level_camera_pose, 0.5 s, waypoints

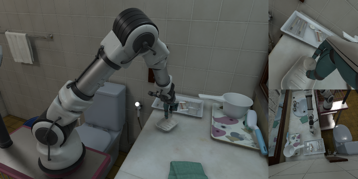R 194 571 817, 1 100 0, 56 -1 83, 23, tips 15 21 124, 16 74 125, 6 44 63, -10 42 56. Camera 1439, 0 45 89, 100 0 0
R548643454501600500556499583023t500500500i500500500m500500500r500500500

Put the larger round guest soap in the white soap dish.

R547643450500600500557500582008t501515497i501485497
